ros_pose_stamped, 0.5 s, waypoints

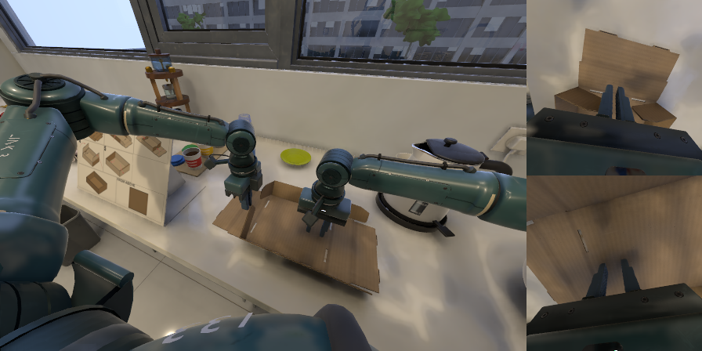R 426 -7 23, 1 0 -100, 7 100 0, 25. L 419 194 57, 1 0 -100, 100 -6 1, 7. Base. Head 20 38. Camera 111 30 436, 73 27 -62, 35 -94 0
right_pose: {position: {x: 0.4257, y: -0.0068, z: 0.0232}, orientation: {x: 0.033, y: 0.999, z: 0.000, w: 0.004}}
right_gripper: {position: 0.0253}
left_pose: {position: {x: 0.4186, y: 0.1942, z: 0.0572}, orientation: {x: 0.728, y: 0.685, z: 0.002, w: 0.002}}
left_gripper: {position: 0.0073}
base: {forward: 0.0000, left: 0.0000, turn_left: 0.000}
head: {pan: 0.353, tilt: 0.672}

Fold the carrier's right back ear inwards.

right_pose: {position: {x: 0.4471, y: -0.0273, z: 0.0894}, orientation: {x: 0.033, y: 0.999, z: 0.001, w: 0.005}}
right_gripper: {position: 0.0000}
left_pose: {position: {x: 0.4341, y: 0.1732, z: 0.0960}, orientation: {x: 0.728, y: 0.685, z: 0.001, w: 0.002}}
left_gripper: {position: 0.0743}
base: {forward: -0.0002, left: 0.0000, turn_left: 0.000}
